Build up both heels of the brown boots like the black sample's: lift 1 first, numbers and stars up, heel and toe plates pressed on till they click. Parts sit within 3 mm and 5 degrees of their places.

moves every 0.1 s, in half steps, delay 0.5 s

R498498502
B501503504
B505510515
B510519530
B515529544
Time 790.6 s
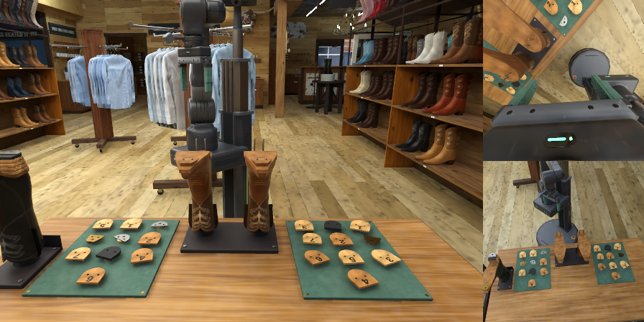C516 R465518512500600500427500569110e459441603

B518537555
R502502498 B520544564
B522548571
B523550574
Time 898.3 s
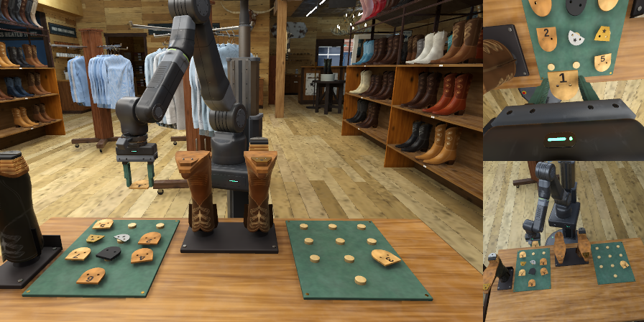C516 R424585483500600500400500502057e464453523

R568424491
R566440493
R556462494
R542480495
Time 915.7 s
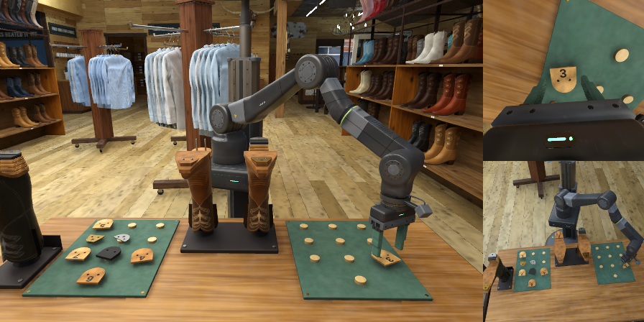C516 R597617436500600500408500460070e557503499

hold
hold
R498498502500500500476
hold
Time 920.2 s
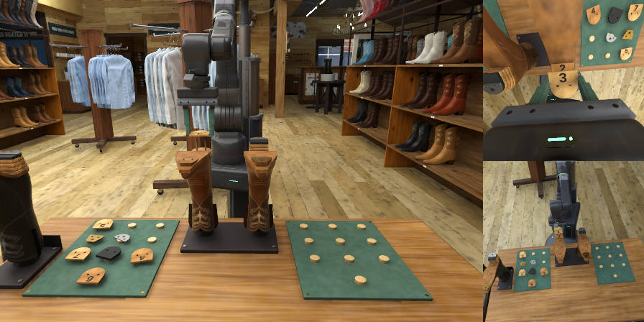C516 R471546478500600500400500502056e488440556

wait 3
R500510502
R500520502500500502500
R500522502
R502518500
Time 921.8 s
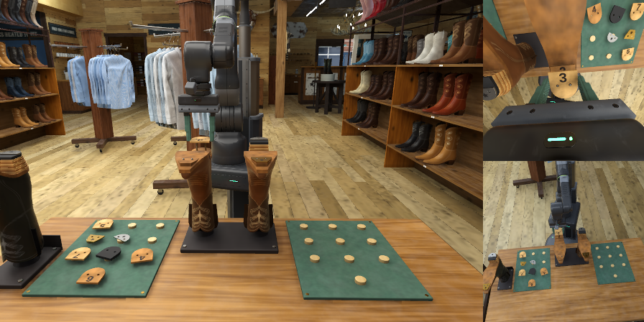C516 R471551478499600500400499502056e488441553

hold
hold
hold
R500496500
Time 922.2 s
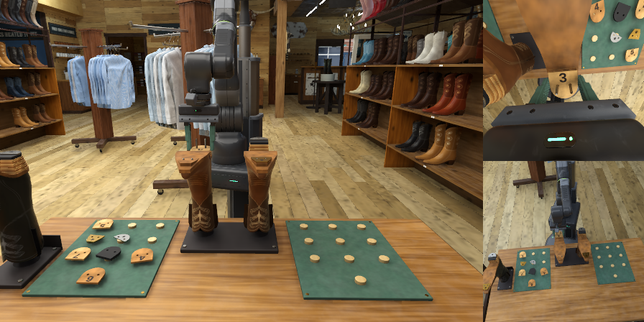C516 R471558478499600501400499502056e488442549

R500474500
R498448500500500500503
R488432495
R473434486
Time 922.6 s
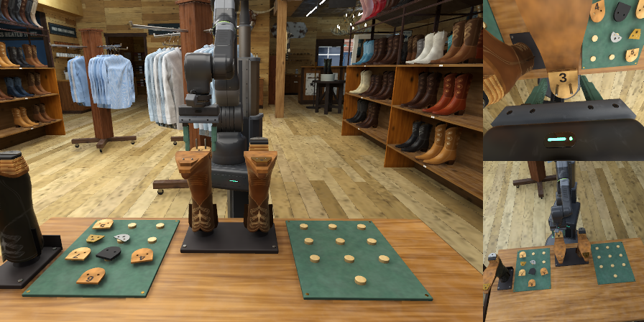C516 R471558478499600501400499502066e488442548

R446460468498496498500
R420490452494494498500
R410520444492492499500
R414542448490488499500
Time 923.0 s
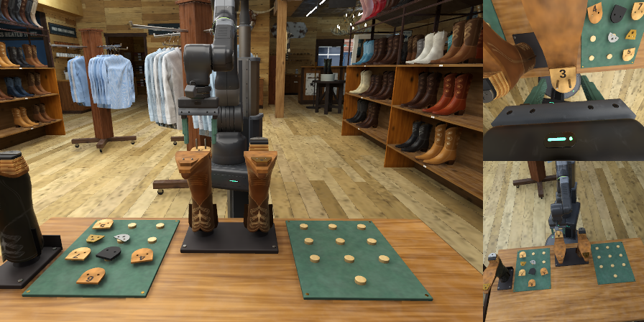C516 R471551478499600500400499502069e488441552

R428564453488486499500
R443580456488488499500
R457594459486488499500
R467600462486488499500
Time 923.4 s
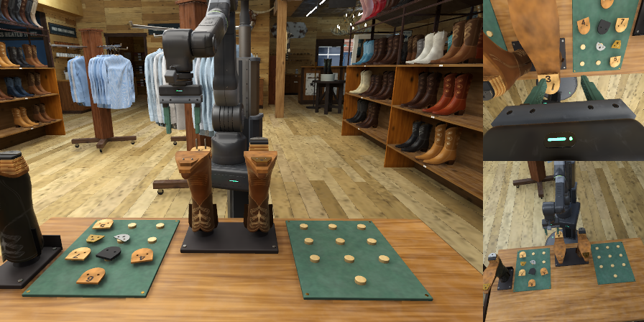C516 R458545470500600497400500499069e486441550

R477602466488488499500
R483604465488488499500
R485606465490490501500
R487604465490492501500
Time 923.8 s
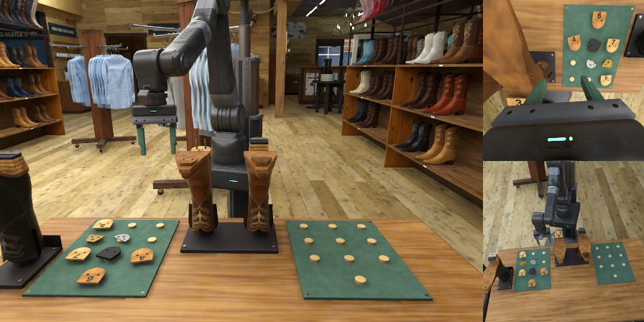C516 R443559460503599490401502490069e478446534

R488604467492494501500
R488602469
R490598471498498500500
R490586473
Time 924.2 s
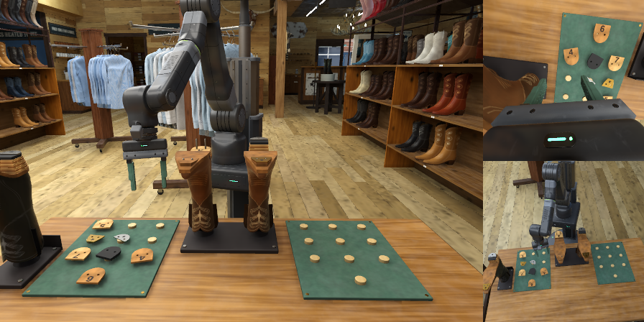C516 R438581452505598482402502481069e471454518

R492566478
R495546486
R498524494
hold
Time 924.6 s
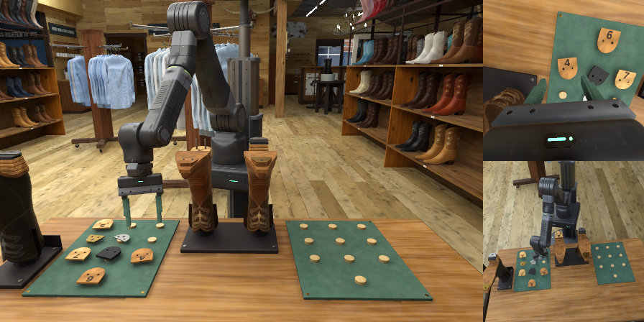C516 R435603444506598479403501477069e464467501

hold
hold
hold
hold
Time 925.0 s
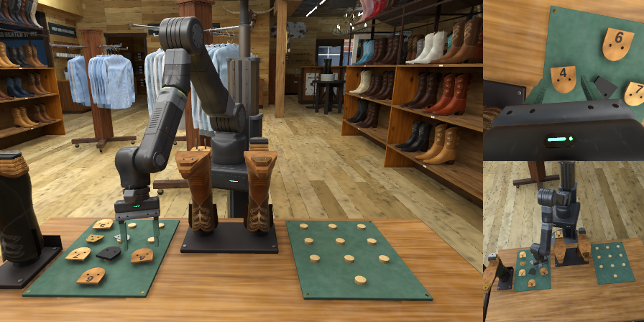C516 R434617440506597478403501477069e460479491

hold
R502496502
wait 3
R502512498
R502524496
R502526496
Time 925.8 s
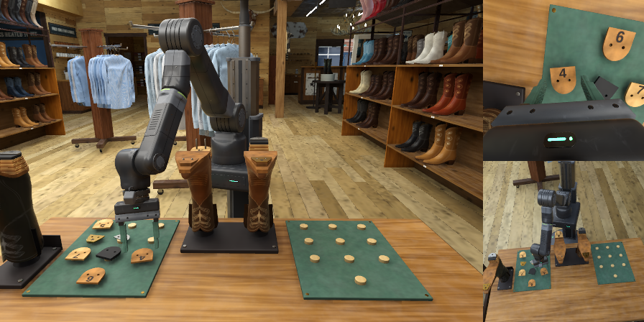C516 R434617440506597478403501477069e460480490

R502518498
R502508500
hold
R500500502
R500500502500500502476
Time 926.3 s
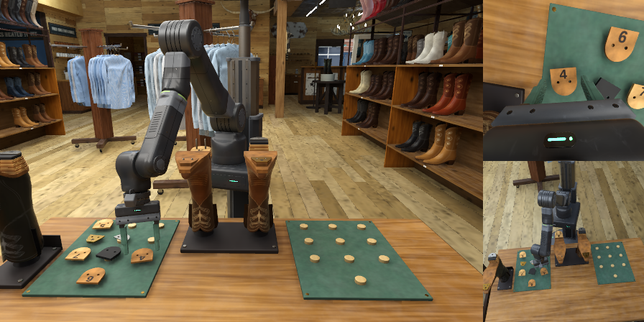C516 R434619440506597478403501477069e460482489

hold
R500498502500500500500
R500498500
hold
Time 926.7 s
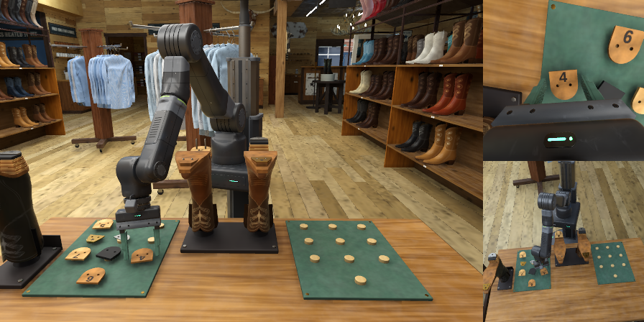C516 R434622439506597478403500477069e459483488

hold
R500488502
R500466504
R503440508
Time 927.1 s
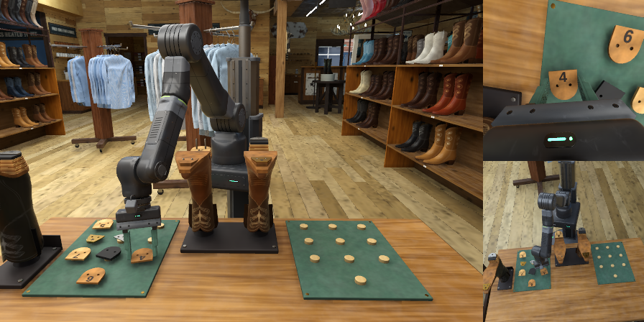C516 R434622439505597478403500477055e460484487

R505416514500502500500
R510404523500504500500
R512400531500504500500
R515402535500506500500
